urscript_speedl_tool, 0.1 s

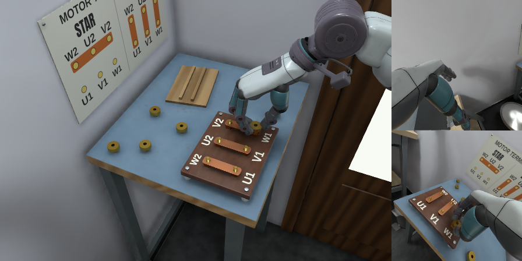R 113 512 515, -1 100 0, -99 -1 15, 14, tips 15 41 152, 35 74 154, 9 77 154. L -297 241 91, 0 100 0, 90 0 -43, 119, tips 21 13 152, 30 -130 154, 6 -130 154. Base. Camera 570, -3 71 70, 100 4 0

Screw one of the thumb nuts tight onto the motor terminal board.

speedl(in_tool([0.000, 0.000, 0.000, 0.00, -0.01, -0.26]), a=5) # right
rq_move(255) # right
set_thumb([-0.088, -0.171, 0.071]) # right
set_index([0.016, 0.072, 0.021]) # right
set_middle([0.010, 0.090, 0.040]) # right
speedl(in_tool([0.000, 0.000, 0.000, 0.00, 0.00, 0.00]), a=5) # left
rq_move(0) # left
set_thumb([0.000, 0.000, 0.000]) # left
set_index([0.000, 0.000, 0.000]) # left
set_middle([0.000, 0.000, 0.000]) # left
set_base([0.000, 0.000, 0.00])
